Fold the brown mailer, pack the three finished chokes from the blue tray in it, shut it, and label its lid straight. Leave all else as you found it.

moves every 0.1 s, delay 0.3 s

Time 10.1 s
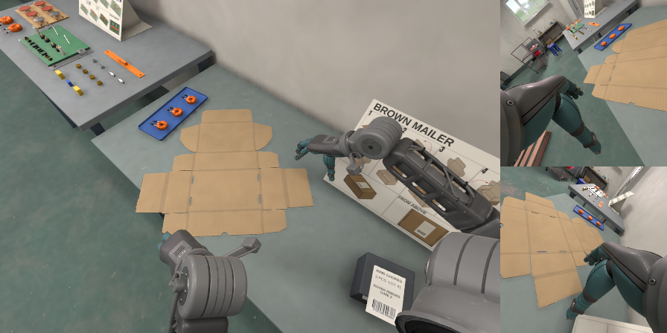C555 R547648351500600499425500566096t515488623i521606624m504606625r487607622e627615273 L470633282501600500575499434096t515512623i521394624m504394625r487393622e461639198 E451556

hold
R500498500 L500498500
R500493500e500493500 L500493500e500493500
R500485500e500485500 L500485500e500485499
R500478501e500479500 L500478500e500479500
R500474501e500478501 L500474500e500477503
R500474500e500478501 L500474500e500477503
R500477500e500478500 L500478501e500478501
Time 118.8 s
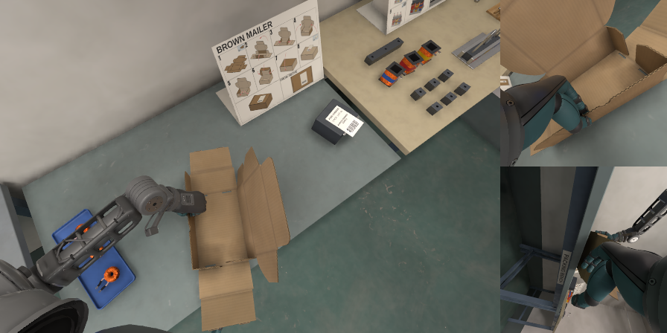C568 R490699206570535563440481578060t515509624i521584625m504584625r488585622e548637147 L454692286480598497404480482000t515469623i520458623m503456623r488456621e380626221 E526569

R494471527497500519500
R494475529497500519500r500501500
R493478530497500519500
R493481530497500520500r500502501
R493485530497500520500m499501500r500501501e508504511
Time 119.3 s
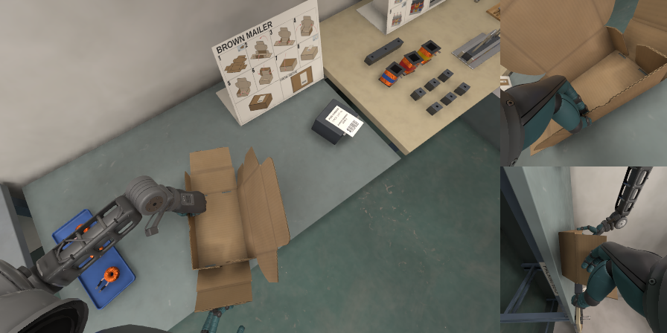C568 R486683220554560560449466579060t515509624i521584625m504584625r487584621e557636146 L454692286480598497404480482000t515469623i520458623m503456623r488456621e380626221 E526569

R493488528497500520500
R493490527497500521500r500499500
R493493523497500520500
R496497513499500512500m500502500
R498499504
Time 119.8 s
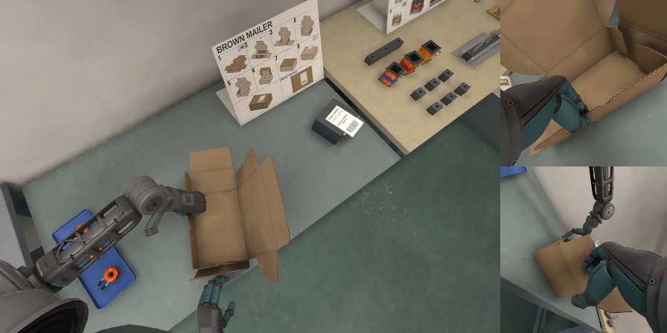C568 R481676235528579555464455582060t515509624i521584625m504583625r487586622e560637151 L454692286480598497404480482000t515469623i520458623m503456623r488456621e380626221 E526569

hold
hold
R498500507498500507500
R495501516496500514500
R494502520496500515500
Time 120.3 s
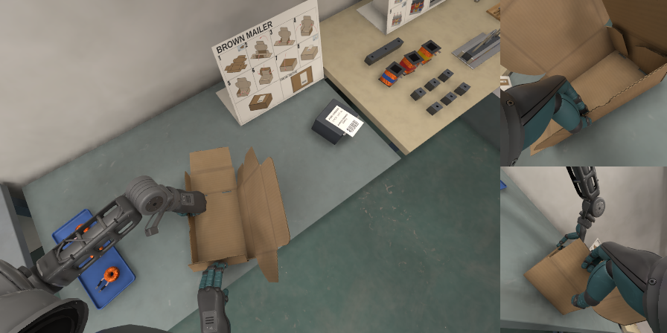C568 R479675239519582554469452582060t515509624i521584625m504584625r487585622e560638153 L454692286480598497404480482000t515469623i520458623m503456623r488456621e380626221 E526569

R494504518496500513500
R495506516496500510500i500504500m500499500
R496508514495500508500i500505501
R496508511493500507500i500506501
R497508508491500506500
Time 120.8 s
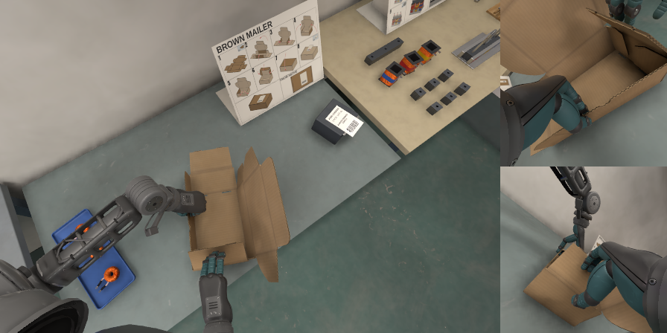C568 R476677246501587549479452585059t515509624i521581625m504585625r487585622e560639157 L454692286480598497404480482000t515469623i520458623m503456623r488456621e380626221 E526569

R502508507489501502500i500504500
R507507507487501499500
R506508505486500497500i500502500
R504509503486500497500
R502508501491500498500i500499500m500501501
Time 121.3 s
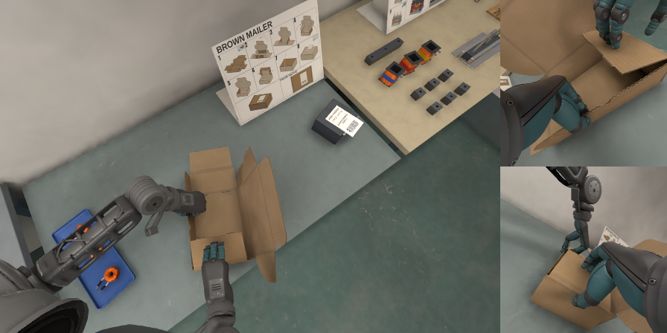C568 R474681251494593535484464592061t515509624i521586626m504584625r487585622e558641161 L454692286480598497404480482000t515469623i520458623m503456623r488456621e380626221 E526569

Ri500498500
R502505499498500499500m500502502
Ri500498500
Rm499503502
hold
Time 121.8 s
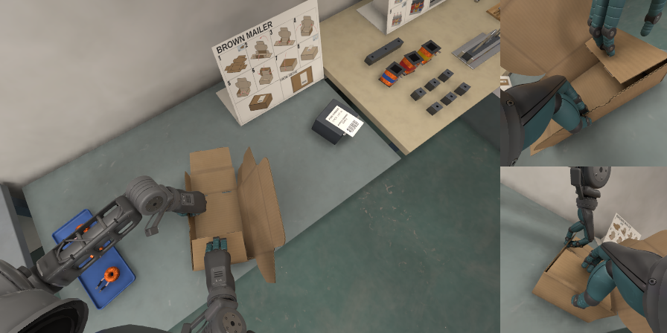C568 R475682252496597522483478596061t515509624i521587626m504583624r487585622e557642164 L454692286480598497404480482000t515469623i520458623m503456623r488456621e380626221 E526569

R503505498500499498500t500492501i500507500m499513502r500508500
R507505498503496495500t500488500i500512499m499520501r500512500
R510506497507493492500i500510500m499522501
R511505497509493491500m499517499
R511504495511493490500m500508499
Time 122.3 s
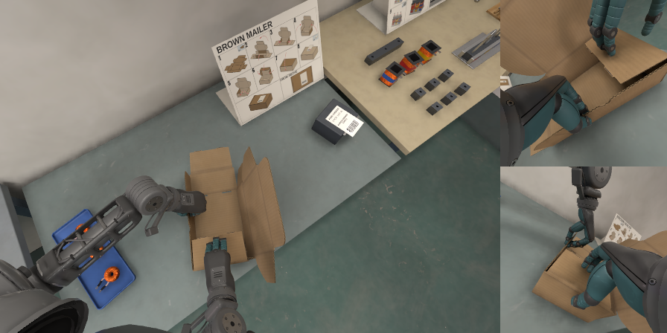C568 R477683252499597525478475594080t515500624i521594625m504596626r487594622e558642164 L454692286480598497404480482000t515469623i520458623m503456623r488456621e380626221 E526569

R514505496514491487500m501496500
R517506496517490484500m501491500
R518507497519491483500m500491500
R517507497519492484500
R516506499518492485500m500498500
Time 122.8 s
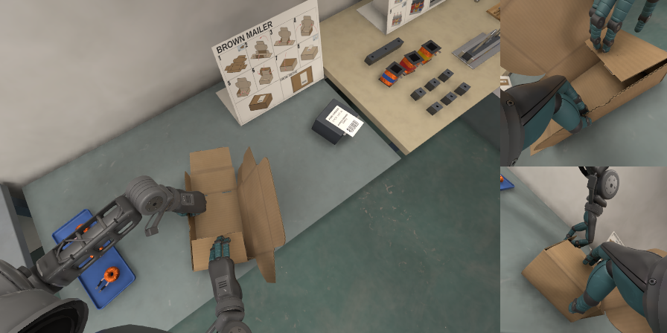C568 R484684251514586550457460581087t515497624i521598625m504600625r487597622e567639163 L454692286480598497404480482000t515469623i520458623m503456623r488456621e380626221 E526569

R517505501517493486500i500497500e515495508
R516505501517494487500e514496510
R515505502516494489500
R512505504514491492500
R509504506512487494500
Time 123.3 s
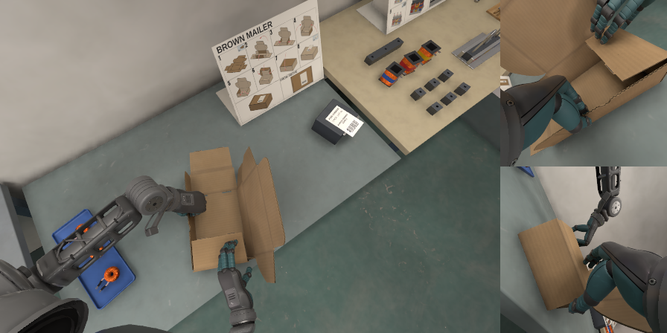C568 R493686253524560576437450559085t515497624i521597625m504597625r487597622e575637165 L454692286480598497404480482000t515469623i520458623m503456623r488456621e380626221 E526569

R508503507511485495500
R506503506509487495500i500497500
R500502503505492497500i500497501
R493501500
R490501498
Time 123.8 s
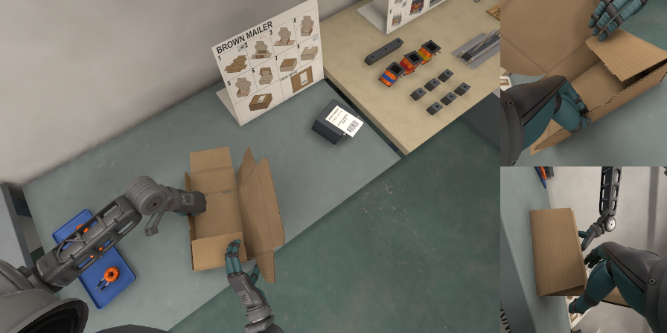C568 R496687256512542590422447535085t515497624i521597625m504597625r487597622e583634173 L454692286480598497404480482000t515469623i520458623m503456623r488456621e380626221 E526569

R489501498
R490501498
R491501498500500499500i501500500
R495501498t501501501
Rt502501501i501501500
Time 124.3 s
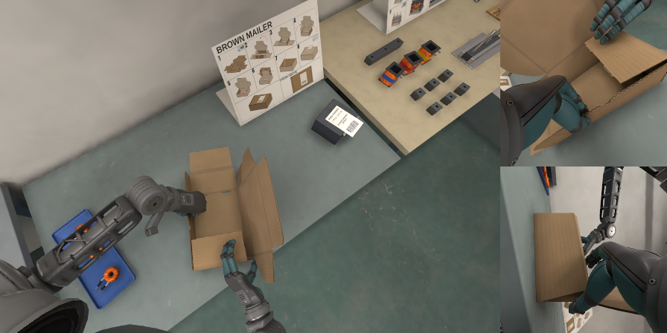C568 R491687256510540591421447532085t514496624i520595626m504597625r487597622e581635174 L454692286480598497404480482000t515469623i520458623m503456623r488456621e380626221 E526569

R499500499i502501500
Ri502501500
Rt502502500i502501500
Rt501501500i501500500m500498500r500499500
R500501500498500500500t501500500i500489500m500488500r500489500
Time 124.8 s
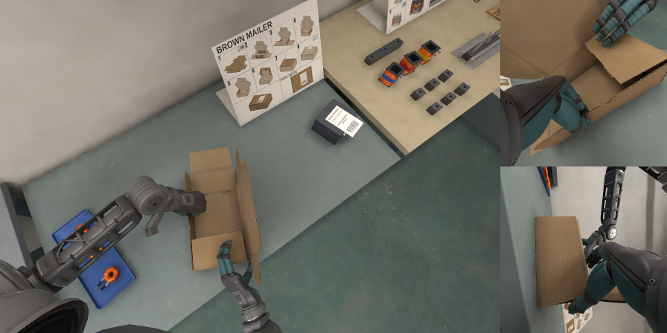C568 R490687256510540591421448532085t515496624i521596626m504597625r487597622e580636174 L454692286480598497404480482000t515469623i520458623m503456623r488456621e380626221 E526569

R501501500496501500500t500499500m500488500
R502502500494501498500i500489500m500489500r500489500
R503504500492501496500i500496500r500495500e502499496
R504504501491502495500t500508501m500499500
R503504500491502495500t501520501i500492500m500498499
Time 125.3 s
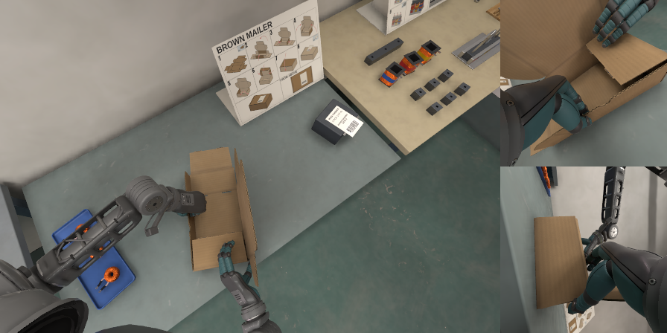C568 R490687256511545589421450535076t515496624i521589625m504585625r487586622e580635172 L454692286480598497404480482000t515469623i520458623m503456623r488456621e380626221 E526569

R502504499491502495500t501530500i500485500m500495499
R502504499491501494500t501526499i500484499
R502503500491501494500t501522496i500480497m500490499r500495500
R500502499491501494500t502518496i500481497m500488499r500487500
R499502499493501495500t502510497i500487498m500488499r500485500
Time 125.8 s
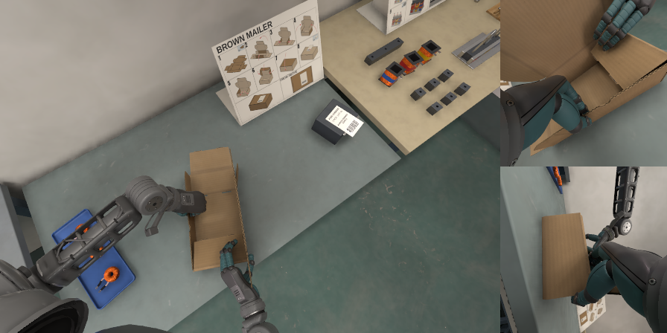C568 R492690256519558579417466545045t515518625i520579625m504578624r487583622e579635169 L454692286480598497404480482000t515469623i520458623m503456623r488456621e380626221 E526569

R498501500495500497500t503503499i500493500m500492500r500487500
R498501501496500498500t504498501i500499501m500497501
Rt504496501i501500501m500501501
Rt504496501i501501500m500502501
Rt503496500i501502500
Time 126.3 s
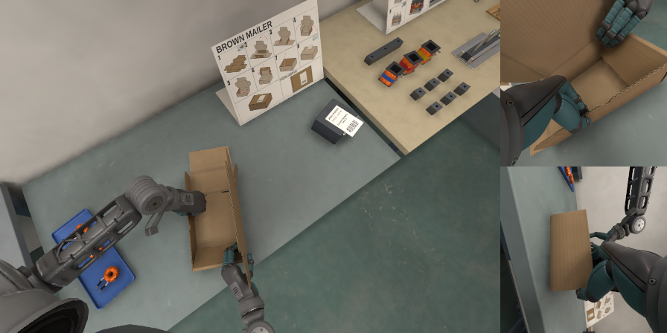C568 R493691255524562575416474548028t513523624i520568625m504565624r487566622e578635168 L454692286480598497404480482000t515469623i520458623m503456623r488456621e380626222 E526569

Rt502497500
Ri500502500m500501500
Rt501498500
R500500501t500499500
R503501500498500498500t500501500i500499500
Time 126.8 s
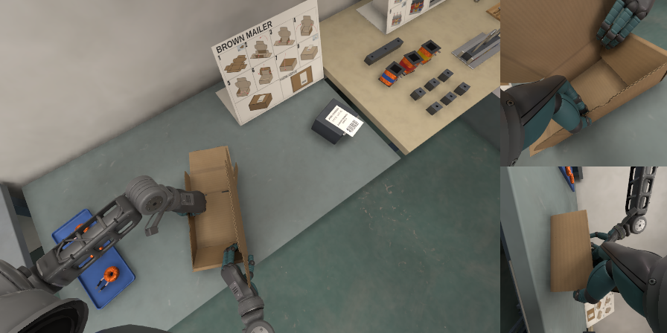C568 R493691256524562575416474548036t515518624i521570625m504567625r487565622e578635168 L454692286480598497404480482000t515469623i520458623m503456623r488456621e380626222 E526569

R506501499499500496500t500499500i501500500m500501500r500502500
R505501499499500495500t500497500i500502500m500503500r500504500
R504501499498501495500t500493500i500505500m500509500r500509500
R502502498497503497500t500492500i500511500m500515500r500517500
R500502498496505497500i501511500
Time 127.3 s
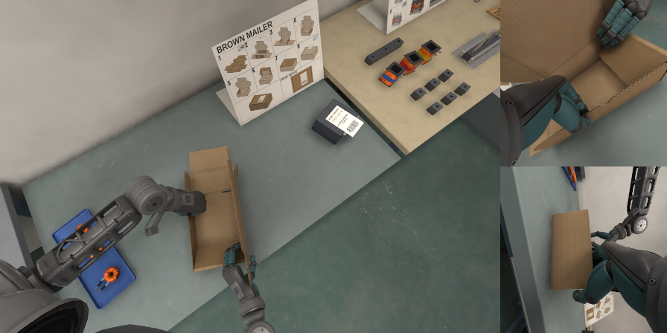C568 R495691255527561575415478548042t515516624i520575625m504569625r487568622e579635168 L454692286480598497404480482000t515469623i520458623m503456623r488456620e380626221 E526569

R499502497496506497500t500497500i501509499r500510499
R499501497497505498500i501505499m500503500
R500501497i501503500
R499500497498504500500i502501501
R497500496495511503500i502499501
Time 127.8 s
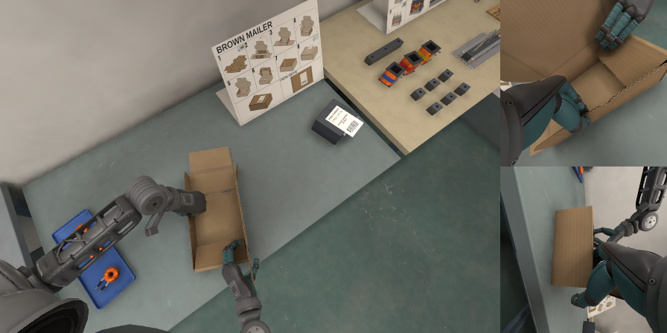C568 R495692255535563570418484555062t515509624i520588625m504584625r487585621e575637167 L454692286480598497404480482000t515469623i520458623m503456623r488456620e380626221 E526569

R495500496492517505500i501497501
R493500496490520507500i501496500
R492499496489521509500i501496500
R491499497488520514500i501496500
R489500497486518519500
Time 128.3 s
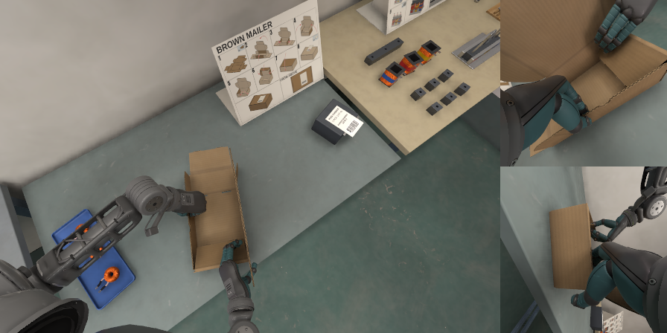C568 R494692253544572554433486573062t515509624i521588626m504584625r487585621e566640164 L454692286480598497404480482000t515469623i520458623m503456623r488456620e380626221 E526569

R489500497487517521500i500496500
R488500497489516521500
R488501497491512518500i500496500
R488501497493508515500
R488501497495506514500
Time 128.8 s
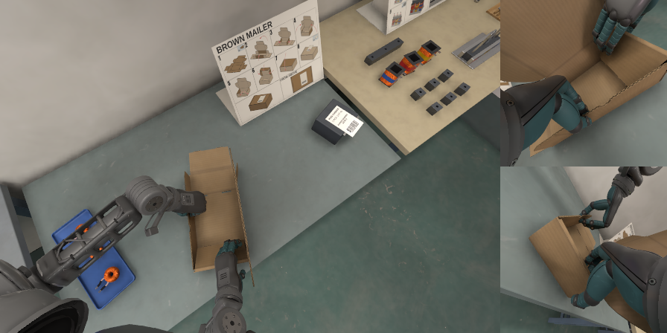C568 R487692251527594520468489594061t515509624i521585625m504584625r487585621e554642161 L454692286480598497404480482000t515469623i520458623m503456623r488456620e380626221 E526569

R488501496496505514500
R489502496497503511500i501496500
R490502496498502509500
R490503496499502508500
R491502497500502507500
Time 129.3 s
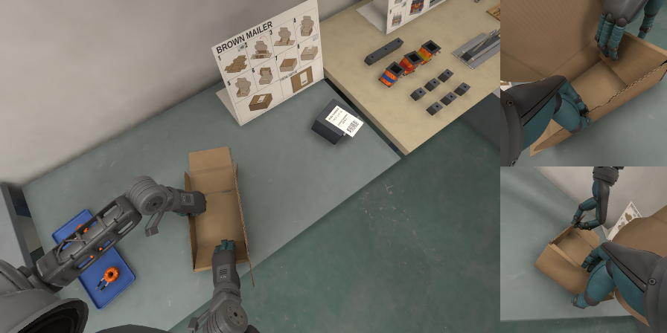C568 R480693250507599511479491597061t515509624i521585625m504584625r487585621e551642159 L454692286480598497404480482000t515469623i520458623m503456623r488456620e380626221 E526569

hold
hold
R500501498i500498500
hold
R500501499t500506500i500499500m500495500r500495500
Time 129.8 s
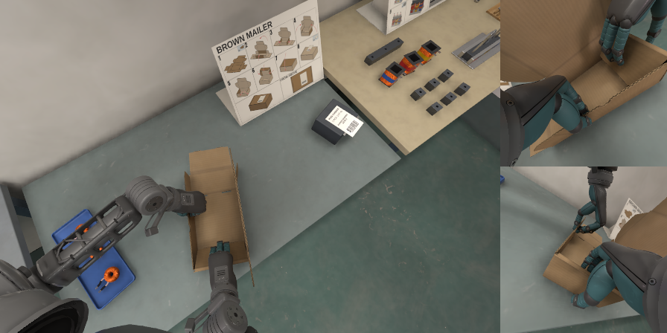C568 R477693249498599511482489598060t515509624i521584625m504585625r487585621e550641158 L454692286480598497404480482000t515469623i520458623m503456623r488456620e380626221 E526569

R500500501i500499500
R500500502t500506500m500501500r500495500
R500500502t500504500r500495500
R500501502t500504500r500495500
R500501503501499500500r500501500
R500502502t499503500r500502500
R501504499500500500500t499503500
